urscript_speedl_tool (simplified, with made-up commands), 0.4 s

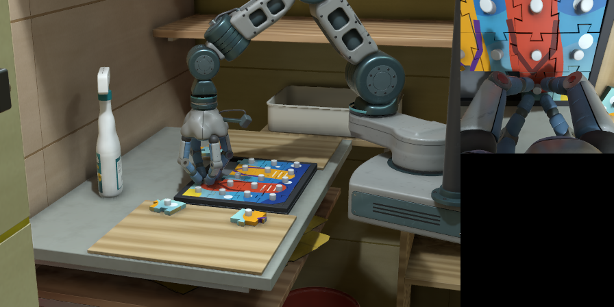R -64 574 1658, 0 100 0, -89 0 -45, 20, tips 0 -20 157, 20 0 157, 0 19 157, -20 0 157. Base. Camera 614, 0 30 95, 100 2 0

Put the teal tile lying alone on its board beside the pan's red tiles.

speedl(in_tool([-0.066, -0.038, -0.091, 0.00, 0.00, -0.13]), a=5)
rq_move(218)
set_thumb([0.000, 0.000, 0.000])
set_index([0.000, 0.000, 0.000])
set_middle([0.000, 0.005, 0.000])
set_ring([-0.003, 0.000, 0.000])
set_base([0.000, 0.000, 0.000])
